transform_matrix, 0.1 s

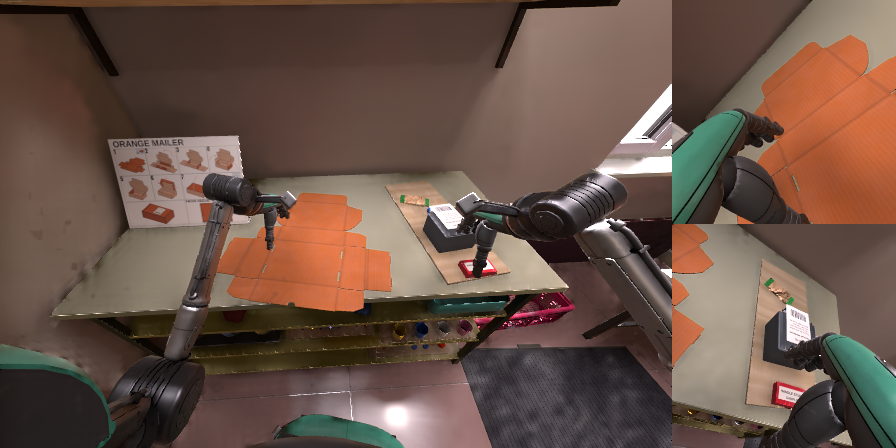R 460 -203 198, 0 0 -100, 100 0 0, 96, tips 15 -12 123, 21 106 124, 4 106 125, -13 107 122, -28 104 102. L 510 247 134, 0 0 -100, -100 0 0, 96, tips 15 12 123, 21 -106 124, 4 -106 125, -13 -107 122, -28 -104 102. Base. Head 10 40. Camera 110 16 555, 72 13 -68, 17 -99 -1
right matrix: 0.001 1.000 -0.001 0.460 1.000 -0.001 0.000 -0.203 0.000 -0.001 -1.000 0.198; gripper: 0.096; thumb: 0.015 -0.012 0.123; index: 0.021 0.106 0.124; middle: 0.004 0.106 0.125; ring: -0.013 0.107 0.122; little: -0.028 0.104 0.102
left matrix: 0.000 -1.000 -0.001 0.510 -1.000 0.000 -0.001 0.247 0.001 0.001 -1.000 0.134; gripper: 0.096; thumb: 0.015 0.012 0.123; index: 0.021 -0.106 0.124; middle: 0.004 -0.106 0.125; ring: -0.013 -0.107 0.122; little: -0.028 -0.104 0.102
base: 0.000 0.000 0.000
head: 0.170 0.690

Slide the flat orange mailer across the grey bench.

right matrix: 0.000 1.000 0.000 0.459 1.000 0.000 0.001 -0.204 0.001 0.000 -1.000 0.198
left matrix: 0.000 -1.000 0.000 0.510 -1.000 0.000 0.000 0.247 0.000 0.000 -1.000 0.135
base: -0.003 -0.013 0.055
